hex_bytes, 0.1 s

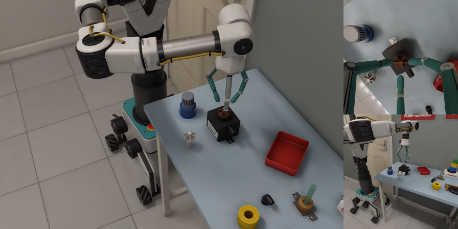R 146 843 824, -1 100 0, 81 1 -59, 38, tips 0 -26 199, 22 12 199, -23 13 200. Camera 976, -2 74 68, 100 3 0

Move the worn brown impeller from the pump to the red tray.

8057FA840800800800C61800800800800800800800800800
